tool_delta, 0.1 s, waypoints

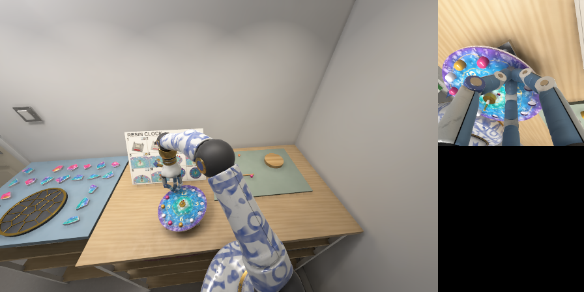R -218 613 422, 0 97 -23, 80 14 59, 0, tips 0 -7 147, 6 4 148, -8 5 147. Base. Camera 705, 0 64 77, 100 0 0

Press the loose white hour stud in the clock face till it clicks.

R499502514507497499499t500508496i490493494m510494495 B500500500
